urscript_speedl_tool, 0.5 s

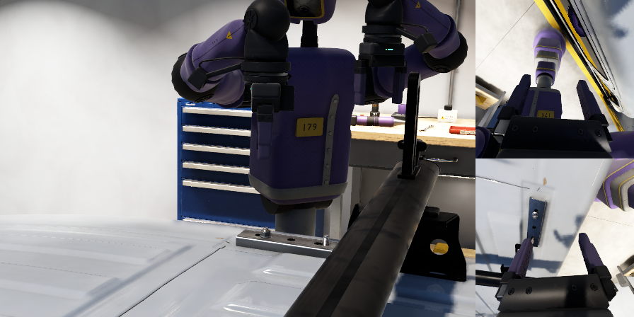R 40 159 892, 0 100 0, 1 0 100, 68. L 246 104 1082, 0 100 0, -91 0 -41, 68. Camera 1295, 0 20 98, 100 -2 0

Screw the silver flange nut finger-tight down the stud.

halt
